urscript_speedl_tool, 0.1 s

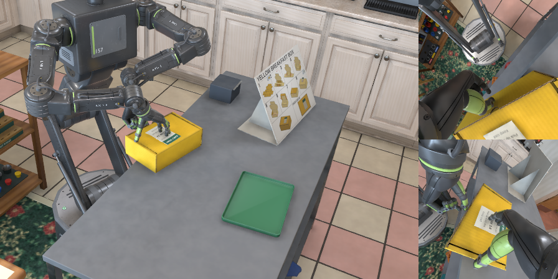R -139 1023 1440, -8 100 -4, 72 9 69, 96, tips 15 -12 123, 21 106 124, -4 115 124, -14 106 122, -28 105 102. L -165 1079 1552, 56 69 -46, 53 -72 -45, 1, tips 16 -37 123, 15 -64 125, 7 -43 74, -10 -40 66, -21 -39 59. Base. Camera 1946, 5 58 81, 100 -8 0

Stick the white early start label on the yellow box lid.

speedl(in_tool([-0.038, 0.040, -0.107, -0.14, 0.02, 0.09]), a=5) # right
rq_move(0) # right
set_thumb([0.000, 0.000, 0.000]) # right
set_index([0.000, 0.000, 0.000]) # right
set_middle([0.009, -0.014, 0.000]) # right
set_ring([0.000, 0.000, 0.000]) # right
set_little([0.000, 0.000, 0.000]) # right
speedl(in_tool([0.000, 0.000, 0.000, 0.00, 0.00, 0.00]), a=5) # left
rq_move(221) # left
set_thumb([-0.001, 0.010, 0.001]) # left
set_index([0.000, 0.000, 0.000]) # left
set_middle([0.000, 0.000, 0.000]) # left
set_ring([0.000, 0.000, 0.000]) # left
set_little([0.000, 0.000, 0.000]) # left
set_base([0.000, 0.000, 0.00])
